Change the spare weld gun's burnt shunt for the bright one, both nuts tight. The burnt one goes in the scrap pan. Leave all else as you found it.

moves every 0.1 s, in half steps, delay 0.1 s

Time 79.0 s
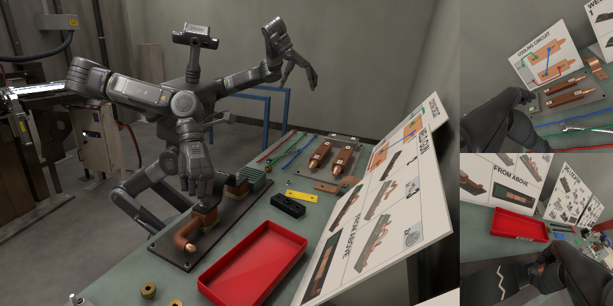C524 R484589381500600500535501406003t515534624i515561625m507544566r490541559l479540553e403528433 L564543503500600500404500528096t515512623i521394624m504394625r487393622l472396602e550536576

R499498502500406500500
R499498502500406500500
R499496502500402500500m500501499r499501499l500501499
R501496503500398500500
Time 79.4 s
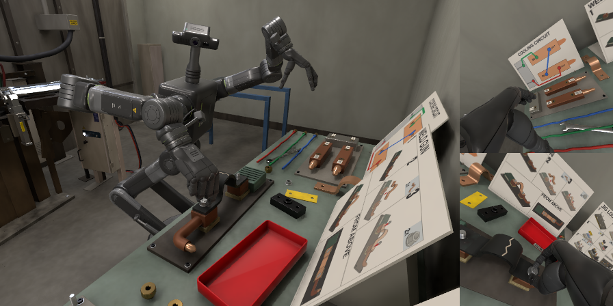C524 R484589381500600500583500445003t515534624i515561625m507545563r490542557l478541551e395539432 L564543503500600500404500528096t515512623i521394624m504394625r487393622l472396602e550536576

R501494503500392500500
R501492503500392500500
R501486503498422499500
R501482503498462499500
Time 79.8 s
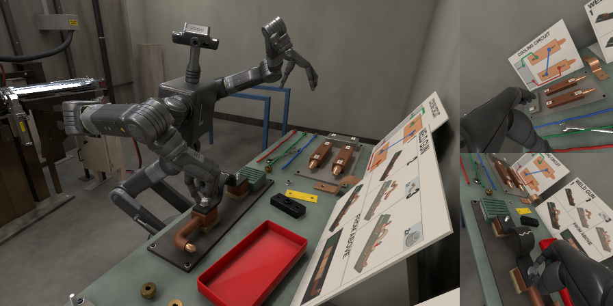C524 R484589381500600501599500511004t515534624i515561625m507545562r490543556l478542551e402553423 L564543503500600500404500528096t515512623i521394624m504394625r487393622l472396602e550536577

R498474503499490502500
R498472503
R499478502
hold
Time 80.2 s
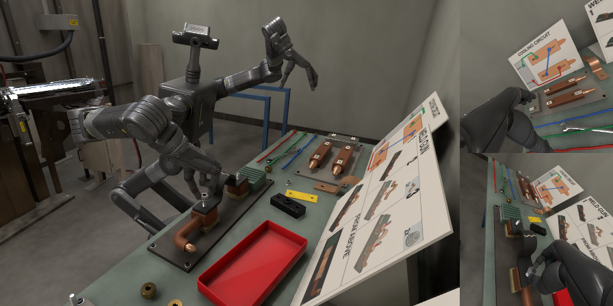C524 R484585382500600500596500529004t515534624i515561625m507545562r490543556l478542551e406555420 L564543503500600500404500528096t515512623i521394624m504394625r487393622l472396602e550536577

hold
hold
hold
R500472504500506500500
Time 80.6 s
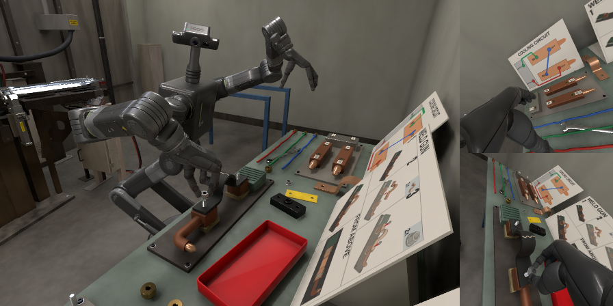C524 R484584381500600500596500528004t515534624i515561625m507545562r490543556l478542551e406555420 L564543503500600500404500528096t515512623i521394624m504394625r487393622l472396602e550536577

R504450505500510500500
R526436507498518499500
R556444512498524499500
R589464516500528500500
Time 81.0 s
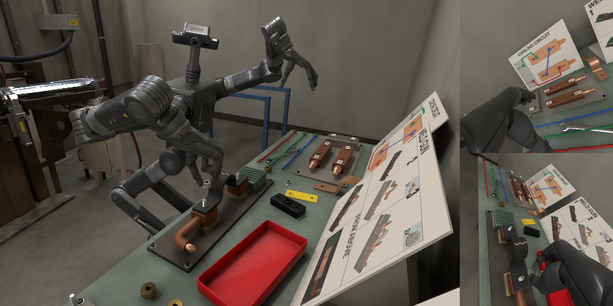C524 R487575382500600500598500520004t515534624i515561625m507545562r490543556l478542551e408555419 L564543503500600500404500528096t515512623i521394624m504394625r487393622l472396602e550536577

R613484519500532500500
R625496520500534500500
R626498521498536499500
R624508521498536499500
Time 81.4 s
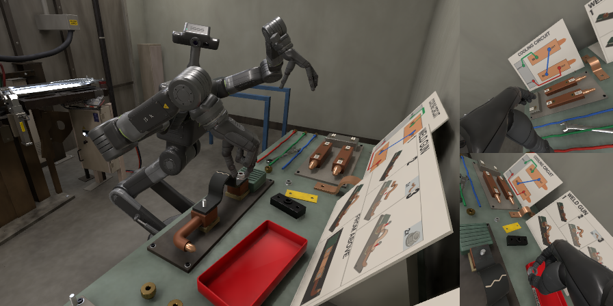C524 R509572385500600500600500499004t515534624i515561625m507545562r490543556l478542551e423562412 L564543503500600500404500528096t515512623i521394624m504394625r487393622l472396602e550536577

R612522521498536499500e598542491
R582552516498532499500e542522498
R546578510498530499500
R514592504500528500500
